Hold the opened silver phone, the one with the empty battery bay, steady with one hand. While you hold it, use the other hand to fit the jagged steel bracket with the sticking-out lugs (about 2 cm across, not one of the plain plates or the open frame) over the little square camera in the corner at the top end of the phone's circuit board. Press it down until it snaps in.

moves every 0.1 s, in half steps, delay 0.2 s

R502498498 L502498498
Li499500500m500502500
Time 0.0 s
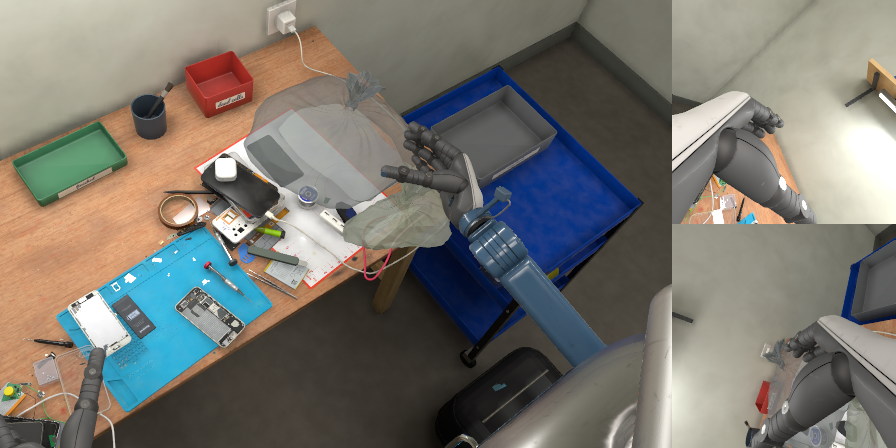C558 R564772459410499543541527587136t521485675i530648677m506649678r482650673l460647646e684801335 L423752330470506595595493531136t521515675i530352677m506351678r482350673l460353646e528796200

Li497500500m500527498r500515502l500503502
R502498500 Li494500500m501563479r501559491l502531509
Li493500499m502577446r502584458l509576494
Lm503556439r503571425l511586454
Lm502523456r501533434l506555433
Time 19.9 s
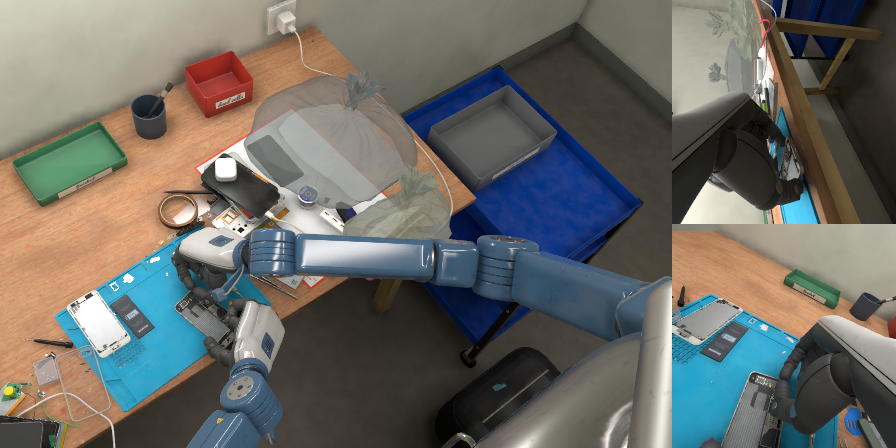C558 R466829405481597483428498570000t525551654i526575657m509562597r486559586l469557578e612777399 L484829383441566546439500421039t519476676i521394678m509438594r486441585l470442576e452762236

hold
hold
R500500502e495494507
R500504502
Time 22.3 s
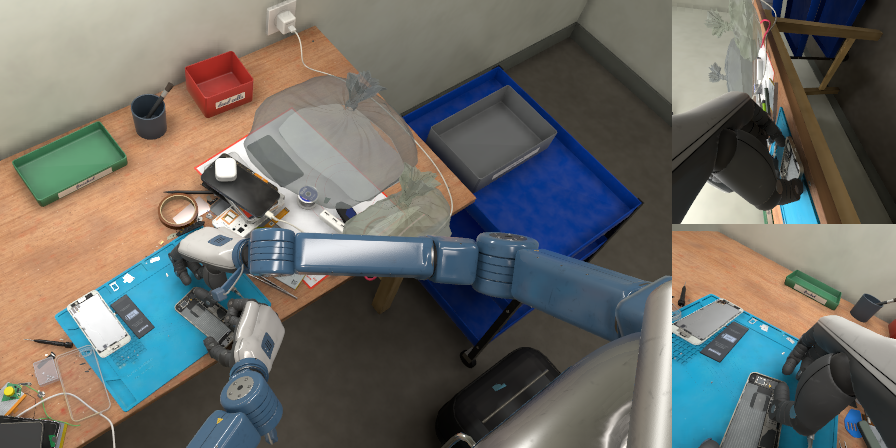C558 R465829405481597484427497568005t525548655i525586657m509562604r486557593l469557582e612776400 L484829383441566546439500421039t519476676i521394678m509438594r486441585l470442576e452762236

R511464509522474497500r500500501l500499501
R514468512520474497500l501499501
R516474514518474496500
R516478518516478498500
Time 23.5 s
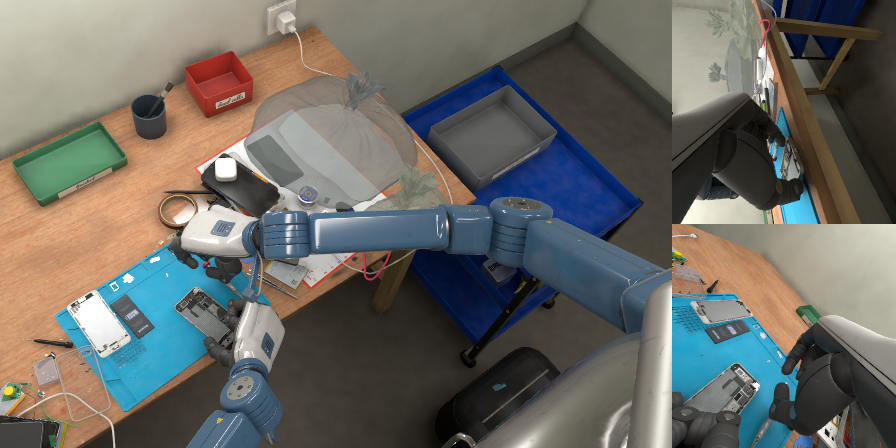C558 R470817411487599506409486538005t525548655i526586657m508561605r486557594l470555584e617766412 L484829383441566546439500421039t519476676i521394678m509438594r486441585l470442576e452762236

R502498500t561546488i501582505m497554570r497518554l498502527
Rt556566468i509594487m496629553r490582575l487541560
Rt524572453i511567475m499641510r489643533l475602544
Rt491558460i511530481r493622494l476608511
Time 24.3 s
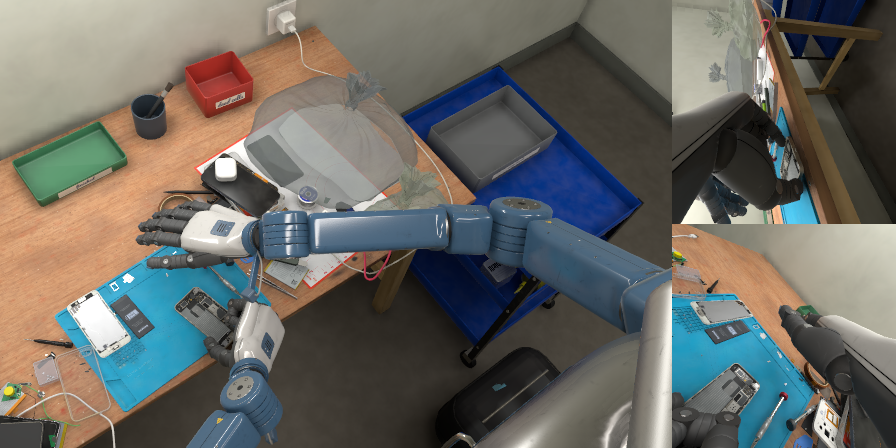C558 R470817411487599505409486538035t584646605i537696645m506707655r475697647l443665629e617766412 L484829383441566546439500421039t519476676i521394678m509438594r486441585l470442576e452762236

Rt475446516i490396524m502368468r508371484l519407504
Rt458436500i499411503m504401432r509389438l524399465
Rt462450492i502454495m504461441r504443433l516431440
Rt476472492m501492475r501490460
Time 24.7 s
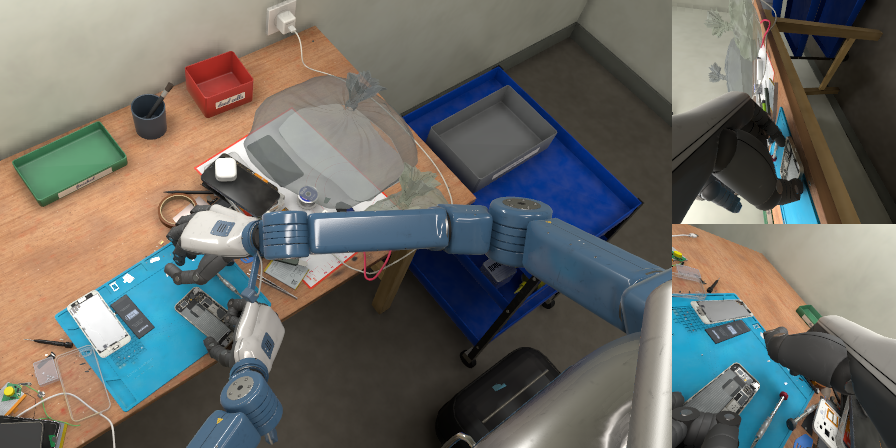C558 R470817411488599505409486538000t564604624i522599683m506580650r484585654l458597645e616766412 L484829383441566546439500421039t519476676i521394678m509438594r486441585l470442576e452762236

Rt488489497i500497499m500498492r501499487l504499481
Rt497498498i500496499r500500493l501501494
R502498498501494504500t498498498i500497499
R504496497502486512500t498499498e521496509
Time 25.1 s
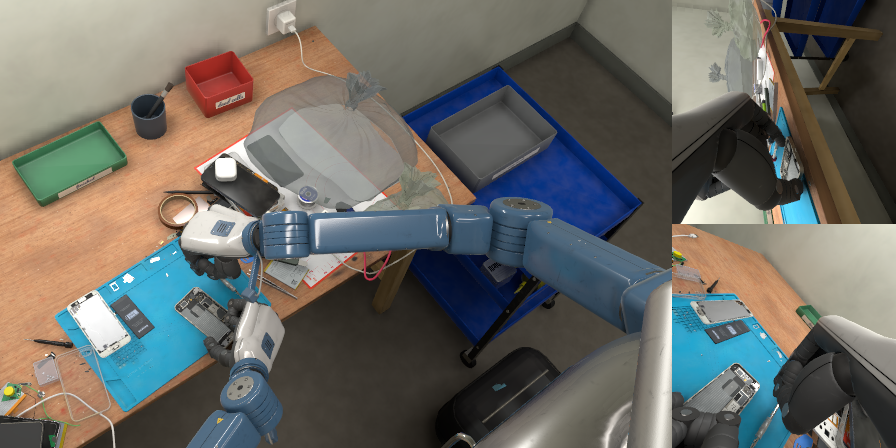C558 R470817411487599506409486538000t533564617i524570678m509562607r486557596l468554587e617766412 L484829383441566546439500421039t519476676i521394678m509438594r486441585l470442576e452762236

R505498495502480518500t498499498
R505500495501476520500t498500499
R505502493501474522500
R504500497501474524500
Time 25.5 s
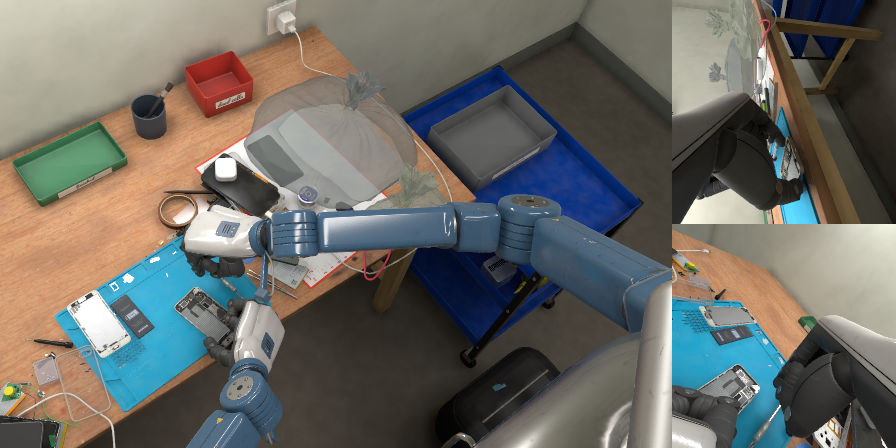C558 R470817410479598505407478528000t531562614i525567677m509562605r485557594l468555585e621765414 L484829383441566546439500421039t519476676i521394678m509438594r486441585l470442576e452762236

R503502496499474524500
R504504497499474522500
R503504496501474522500
R503506496501474522500
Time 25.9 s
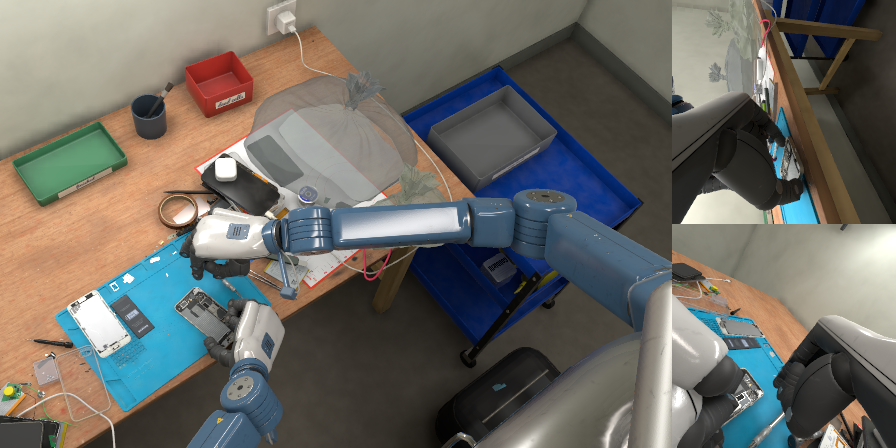C558 R469818408463593501407463510000t530563614i525567677m509562605r485557594l468555585e628764416 L484829383441566546439500421039t519476676i521394678m509438594r486441585l470442576e452762236

R503510494499474524500
R503514496499476522500
R504520499499478520500
R504526501500482514500e450424533
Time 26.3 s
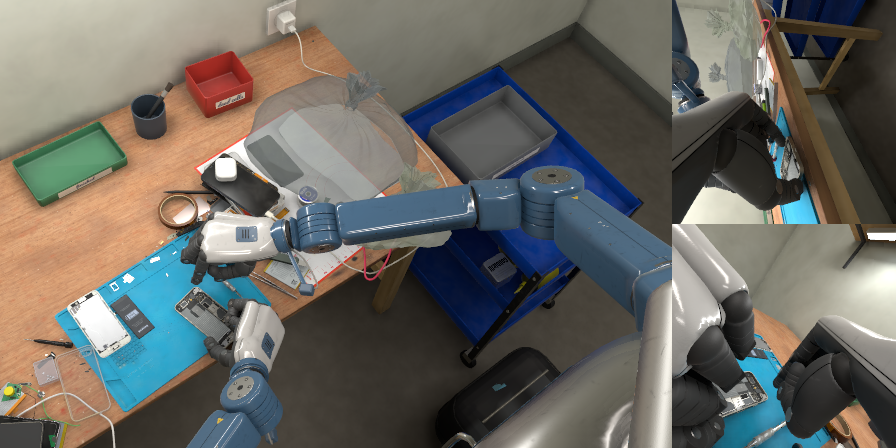C558 R468819407449586494414449492000t530563614i525567677m509562605r485557594l468555585e630756423 L484829383441566546439500421039t519476676i521394678m509438594r486441585l470442576e452762236

R504528501499488508500e457456514
R503522496
R502510500
R504502499
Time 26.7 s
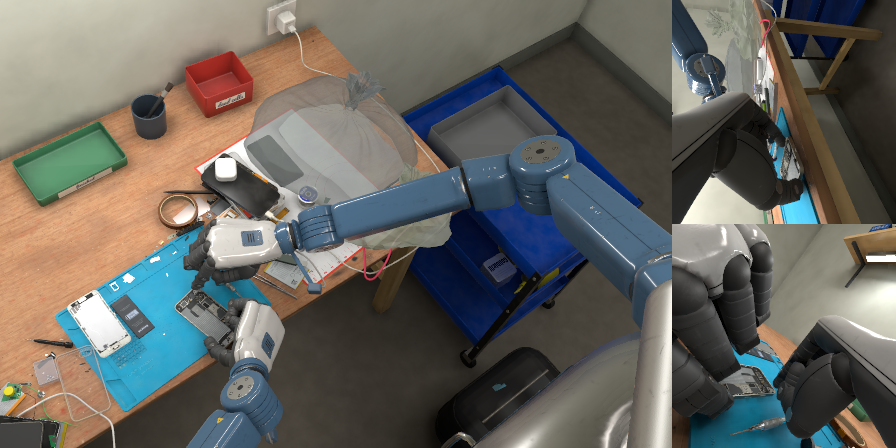C558 R468825407442581488421441483000t530563614i525567677m509562605r485557594l468555585e624744429 L484829383441566546439500421039t520476676i521395678m509438594r486441585l470442576e452762236

hold
hold
hold
R502500500
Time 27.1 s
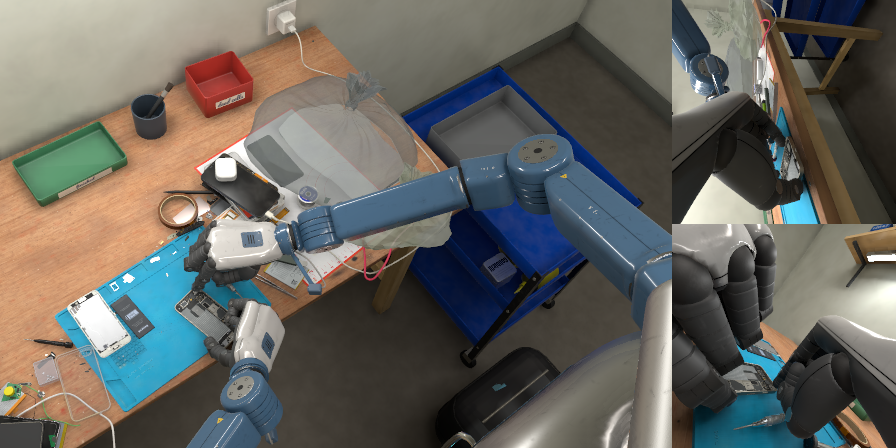C558 R468826407443581488421442483000t530563614i525567677m509562605r485557594l468555585e623743429 L484829383441566546439500421039t519476676i521394678m509438594r486441585l470442576e452762236

R502502500
hold
hold
R502498498
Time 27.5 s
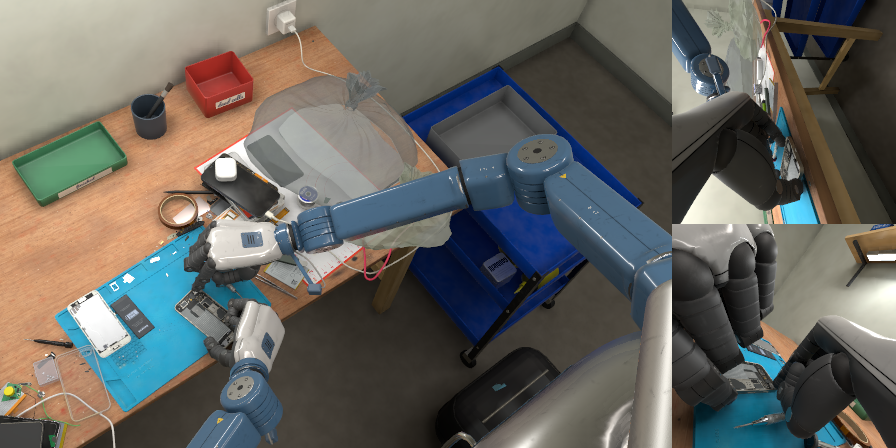C558 R468826407443581488421442483000t530563614i525567677m509562605r485557594l468555585e622743429 L484829383441566546439500421039t519476676i521394678m509438594r486441585l470442576e452762236

hold
hold
R502498500
R502502500
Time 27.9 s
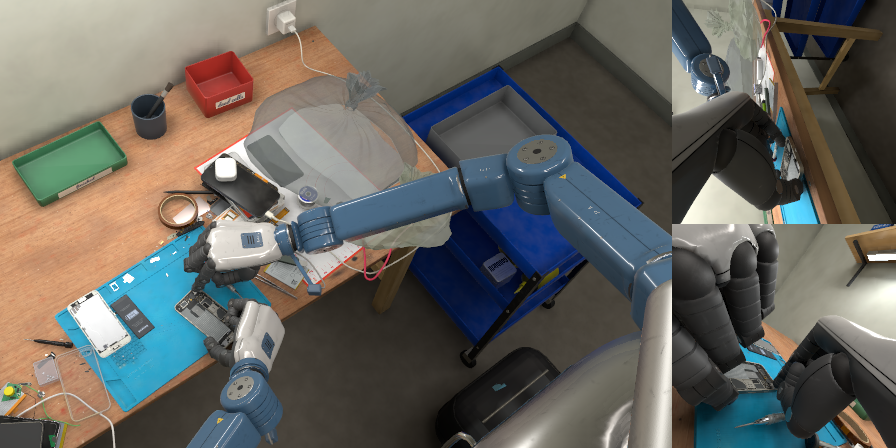C558 R468826407443581488421442483000t530563614i525567677m509562605r485557594l468555585e622743429 L484829383441566546439500421039t519476676i521394678m509438594r486441585l470442576e452762236

hold
hold
hold
hold
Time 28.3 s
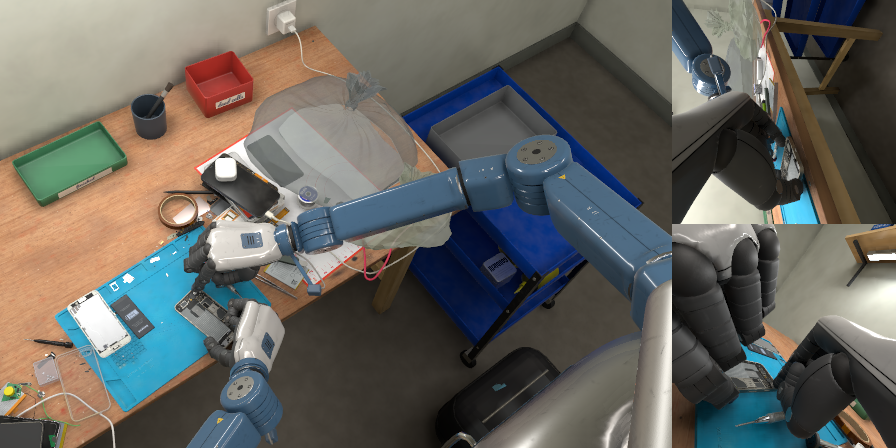C558 R468827407443581488421442483000t530563614i525567677m509562605r485557594l468555585e622743429 L484829383441566546439500421039t519476676i521394678m509438594r486441585l470442576e452762236

R502500498
R502502498
Ri500502501
hold
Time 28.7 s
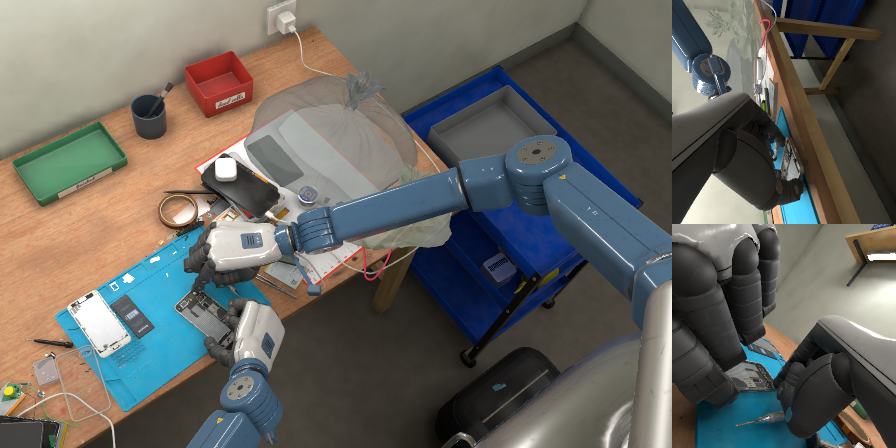C558 R468827407443581488421442483000t530563614i525567677m509562605r485557594l468555585e622743429 L484829383441566546439500421039t519476676i521394678m509438594r486441585l470442576e452762236

R502500500
hold
Ri500499500
R502502500
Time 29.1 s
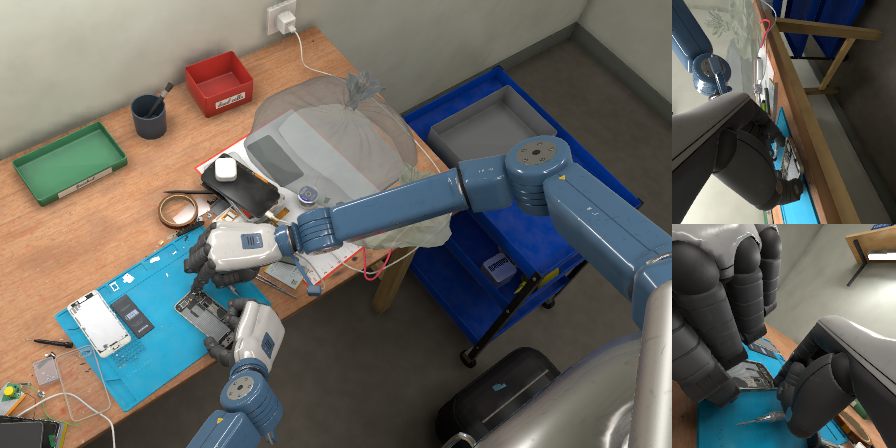C558 R468827407443581488421442483000t530563614i525569677m509562605r485557594l468555585e622744429 L484829383441566546439500421039t519476676i521395678m509438594r486441585l470442576e452762236

hold
R502504500
hold
Ri499500500
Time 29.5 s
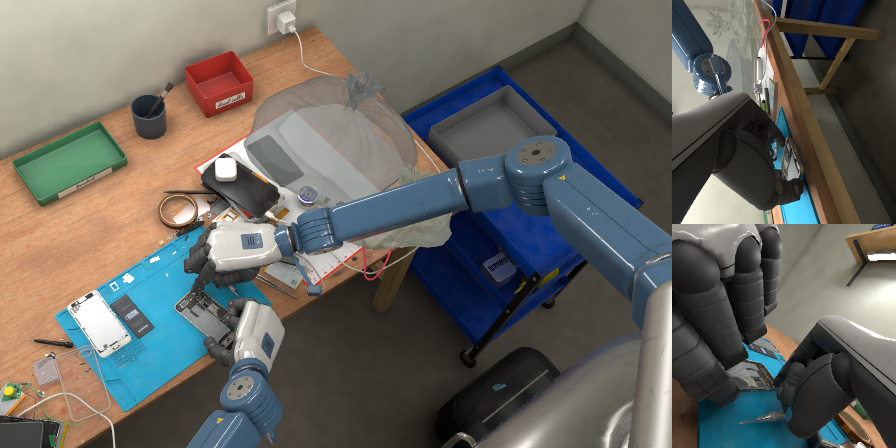C558 R468827407443581488421441483000t530563614i525568677m509562605r485557594l468555585e622744429 L484829383441566546439500421039t519476676i521394678m509438594r486441585l470442576e452762236

R502504500500500500500
hold
hold
hold
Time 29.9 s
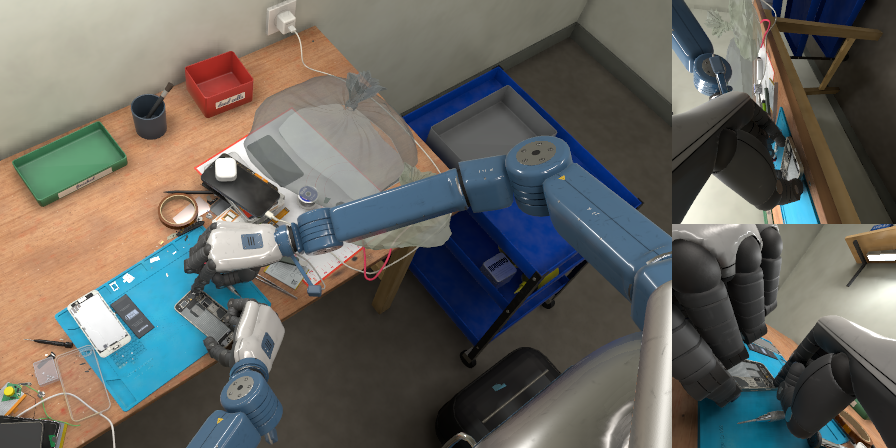C558 R468827407442581488421441483000t530563614i524569677m509562605r485557594l468555585e622744428 L484829383441566546439500421039t519476676i521394678m509438594r486441585l470442576e452762236

R500502498
hold
R499504496i500499499
hold
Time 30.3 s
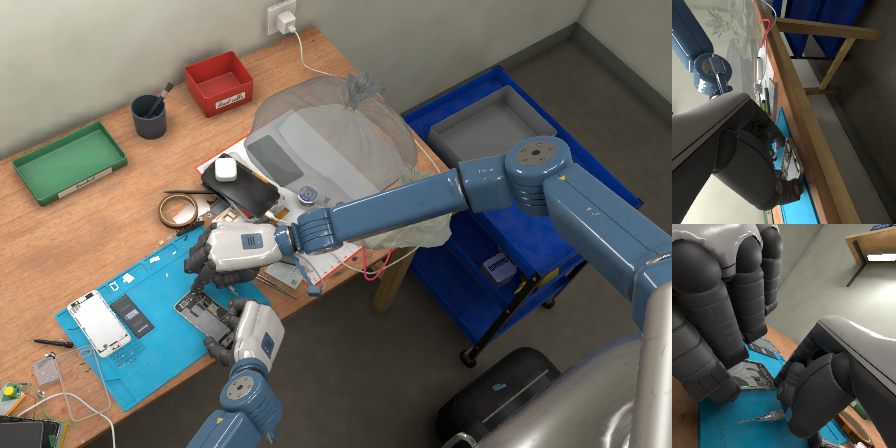C558 R468827407442581488421441483000t530563614i524569677m509562605r485557594l468555585e622744428 L484829383441566546439500421039t519476676i521395678m509438594r486441585l470442576e452762236

R501504496
Ri499503501
Ri499504502
R501504496i499503501
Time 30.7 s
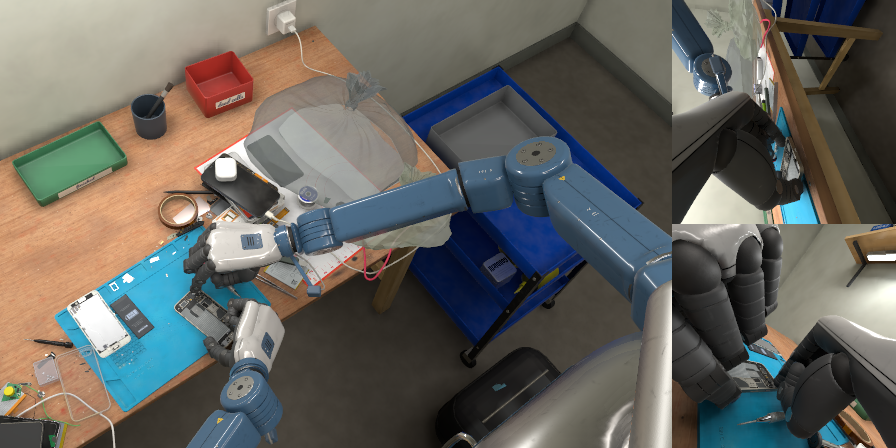C558 R468827407442581488421441483000t530563614i524569677m509562605r485557594l468555585e622744428 L484829383441566546439500421039t519476676i521395678m509438594r486441585l470442576e452762236

Ri499500500
Ri500498499
R500496498
R502486498i500497499
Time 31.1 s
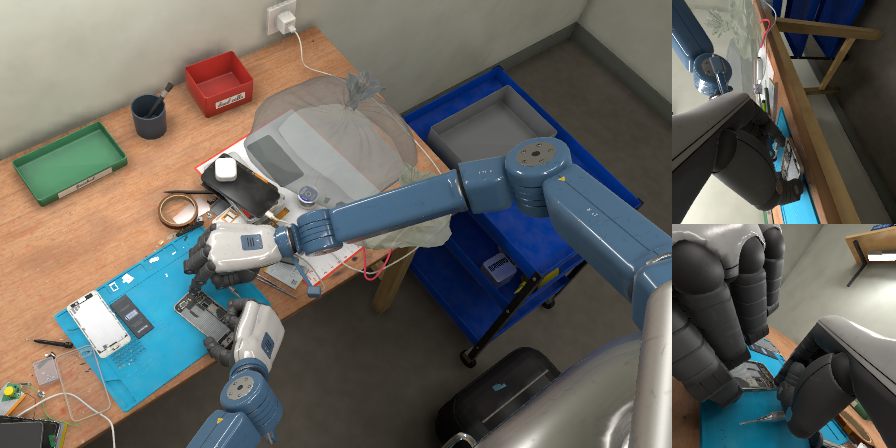C558 R468827406442581488421441483000t530563614i524572678m509562605r485557594l468555585e622744428 L484829383441566546439500421039t519476676i521395678m509438594r486441585l470442576e452762236

R500474498501506494500i500499500
R499464496500516486500i499502501
R502464498500522482500i500497499
R504466503501526480500i500497499e534586453
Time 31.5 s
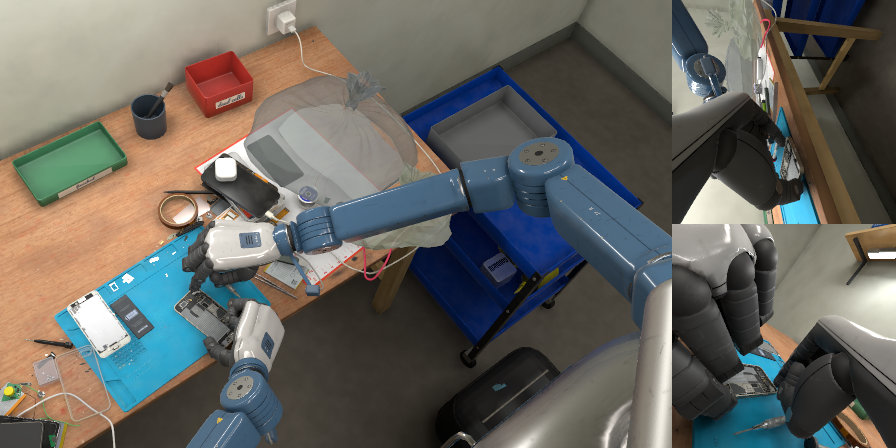C558 R467824406445583490419444485000t530563614i524570677m509562605r485557594l468555585e623744428 L484829383441566546439500421039t519476676i521395678m509438594r486441585l470442576e452762236

R505470509501526480500e516574453
R506474511501526480500e501554460
R510478513501526480500e490536469
R510480515501526480500 L502502498
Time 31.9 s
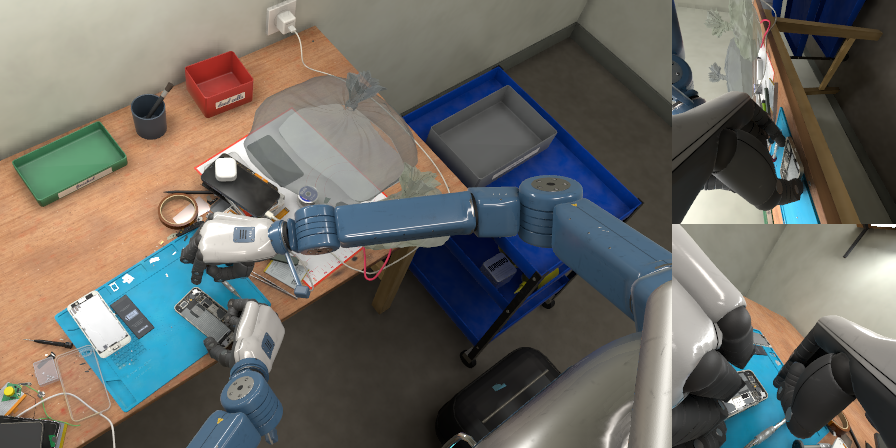C558 R469818407457590498410457501000t530563614i524568677m509562605r485557594l468555585e631759421 L484829383441566546439500421039t520476676i521395678m509438594r486441585l470442576e452762236

R512486515501524480500
R510488513502520482500
R508492511502514488500
hold
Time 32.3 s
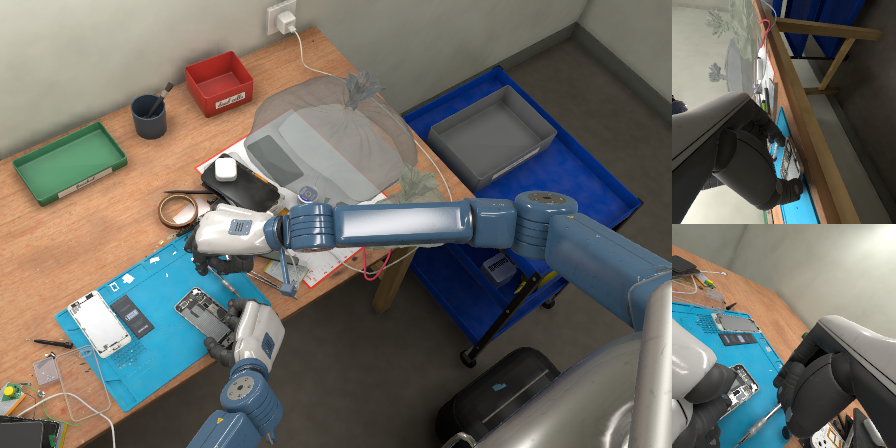C558 R472816411471596504406471517000t530563614i524568677m509562605r485557594l468555585e629765416 L484829383441566546439500421039t520476676i521395678m509438594r486441585l470442576e452762236

hold
L502502500
hold
hold
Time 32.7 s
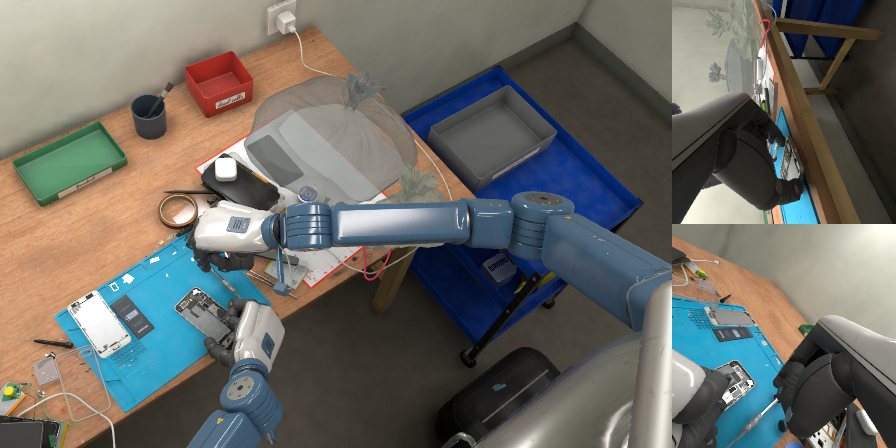C558 R472815412475597506406474521000t530563614i524568677m509562605r485557594l468555585e627765415 L484829383441566546439500421039t520476676i521394678m509438594r486441585l470442576e452762236

R500498498
hold
hold
hold
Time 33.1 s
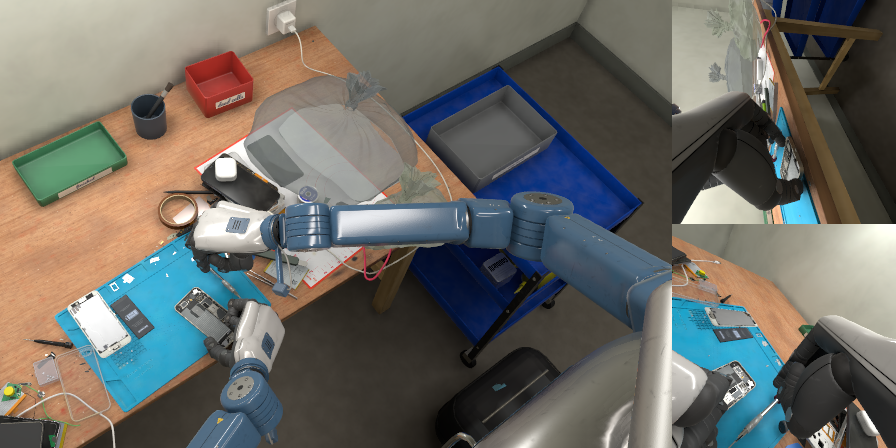C558 R472815412475597506406474521000t530563614i524568677m509562605r485557594l468555585e627765415 L484829383441566546439500421039t520476676i521395678m509438594r486441585l470442576e452762236

hold
hold
hold
hold
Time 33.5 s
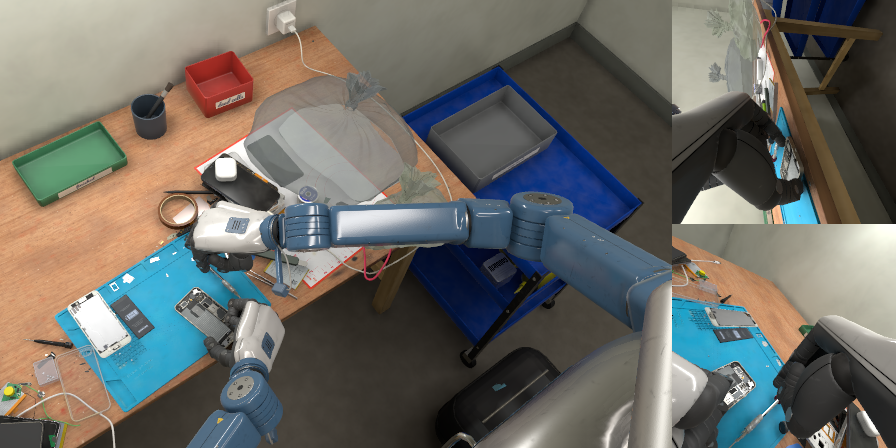C558 R472815412475597506406474521000t530563614i524568677m509562605r485557594l468555585e627765415 L484829383441566546439500421039t520476676i521395678m509438594r486441585l470442576e452762236

hold
hold
hold
hold
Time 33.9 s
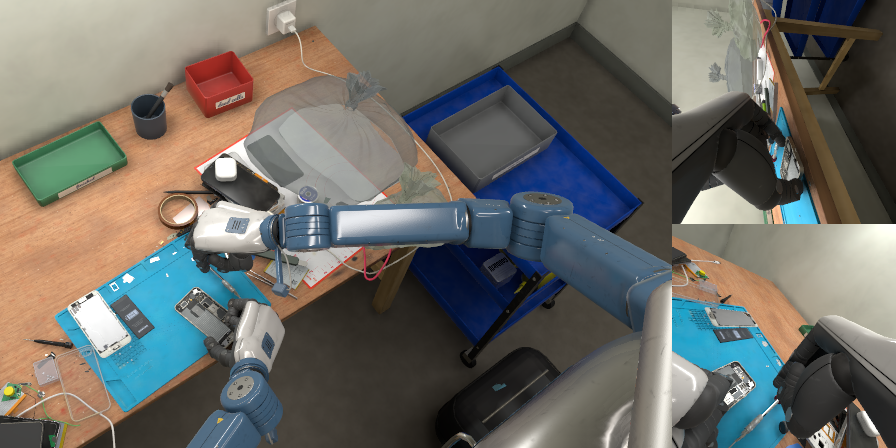C558 R472815412475597506406474521000t530563614i524568677m509562605r485557594l468555585e627765415 L484829383441566546439500421039t520476676i521395678m509438594r486441585l470442576e452762236

hold
hold
hold
hold
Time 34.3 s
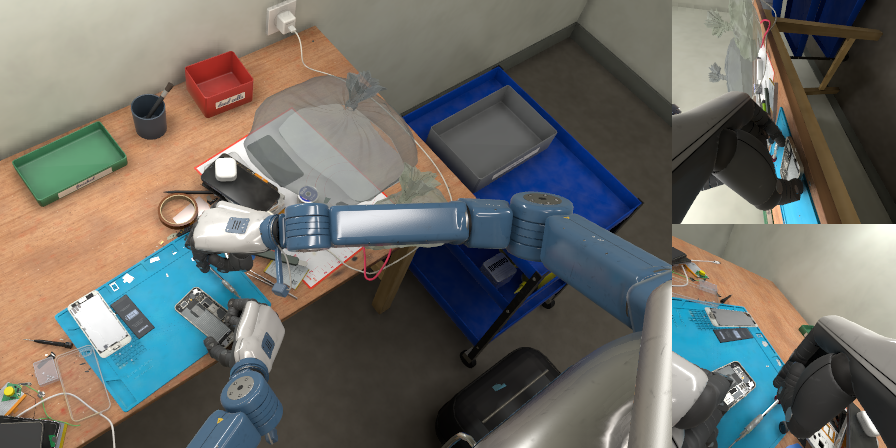C558 R472815412475597506406474521000t530563614i524568677m509562605r485557594l468555585e627765415 L484829383441566546439500421039t520476676i521395678m509438594r486441585l470442576e452762236

hold
hold
hold
hold
